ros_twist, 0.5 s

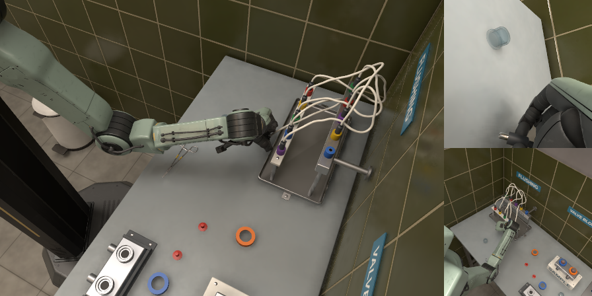R 710 3 903, 52 -10 -85, 2 99 -11, 0, tips 21 41 127, 25 67 130, 8 54 76, -14 52 68. Base. Camera 521 -584 1770, 4 55 -83, 100 -7 0

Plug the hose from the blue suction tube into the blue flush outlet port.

twist: {linear: {x: -0.017, y: -0.002, z: 0.117}, angular: {x: 0.01, y: -0.06, z: -0.02}}
gripper: {position: 0.000}
thumb: {thumb_x: 0.000, thumb_y: 0.000, thumb_z: 0.000}
index: {index_x: 0.000, index_y: 0.000, index_z: 0.000}
middle: {middle_x: 0.000, middle_y: 0.000, middle_z: 0.000}
ring: {ring_x: 0.000, ring_y: 0.000, ring_z: 0.000}
cmd_vel: {linear: {x: 0.000, y: 0.000}, angular: {z: 0.000}}
